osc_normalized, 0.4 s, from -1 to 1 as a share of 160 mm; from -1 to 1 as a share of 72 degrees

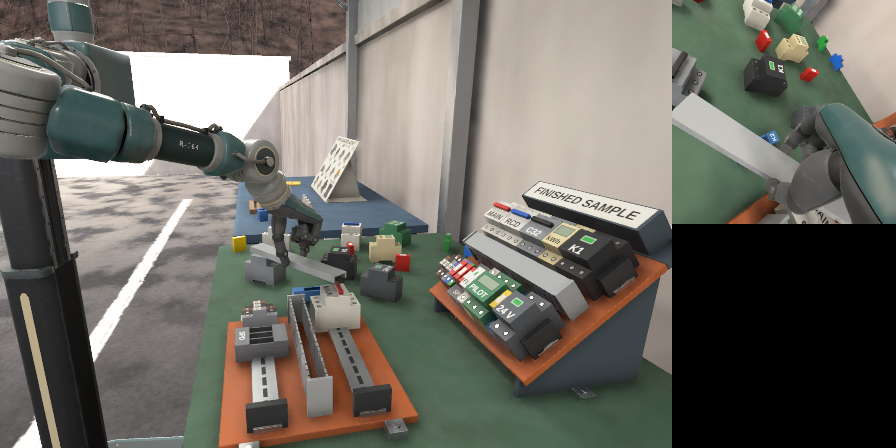R 487 -173 117, 0 0 -100, 71 70 0, 16, tips 15 25 124, 15 68 125, 6 45 62, -10 43 56, -22 42 51. Base. Camera 516 -928 390, 7 96 -27, 100 -7 0

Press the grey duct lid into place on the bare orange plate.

[0.082, -0.667, -0.063, -0.001, -0.003, -0.285, 0.98, 0.000, 0.000, 0.000, 0.000, 0.000, 0.000, 0.000, 0.000, 0.000, 0.000, 0.000, 0.000, 0.000, 0.000, 0.000, 0.000, 0.000, 0.000]
